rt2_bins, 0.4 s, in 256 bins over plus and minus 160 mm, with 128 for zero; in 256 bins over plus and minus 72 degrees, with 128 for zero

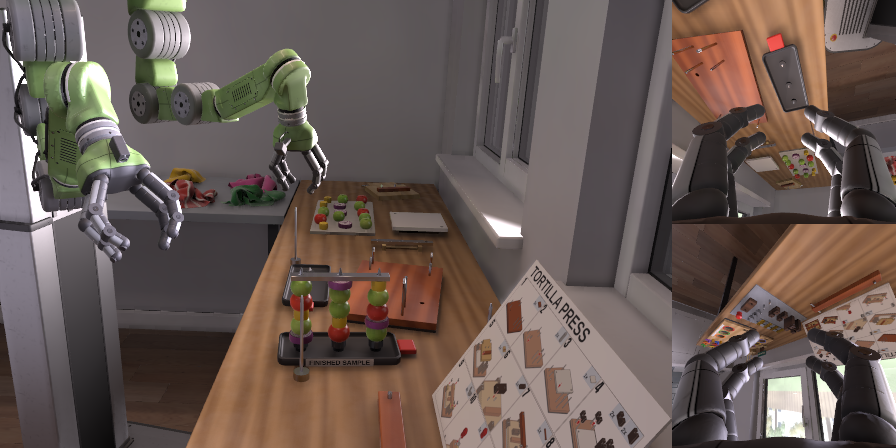R 426 -483 332, 57 -36 -74, 54 84 0, 53, tips 18 -35 146, 18 34 146, -18 34 146, -18 -34 146. L 480 75 294, 3 29 -96, -99 11 0, 44, tips 18 30 147, 18 -30 147, -18 -30 147, -18 30 147. Base. Camera 844 -1140 585, -22 93 -29, 97 23 2

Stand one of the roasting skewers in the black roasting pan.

0 128 127 128 128 128 128 147 128 128 128 128 128 128 128 128 128 128 128 128 128 40 142 143 127 98 166 128 128 128 128 128 128 128 128 128 128 128 128 128 128 128
